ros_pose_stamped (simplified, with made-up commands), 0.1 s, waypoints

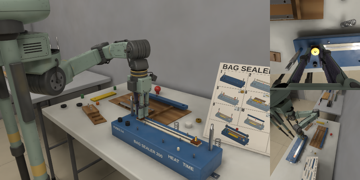R 485 -233 95, 0 0 -100, -7 -100 0, 22. Base. Camera -53 -796 462, 64 70 -33, 73 -68 -4
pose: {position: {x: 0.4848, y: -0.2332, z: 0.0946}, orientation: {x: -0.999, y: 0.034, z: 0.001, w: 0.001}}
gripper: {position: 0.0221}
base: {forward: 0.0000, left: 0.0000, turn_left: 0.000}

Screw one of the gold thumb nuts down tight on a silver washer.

pose: {position: {x: 0.4846, y: -0.2332, z: 0.0946}, orientation: {x: -0.983, y: 0.185, z: 0.001, w: 0.001}}
gripper: {position: 0.0148}
base: {forward: -0.0002, left: -0.0001, turn_left: 0.000}
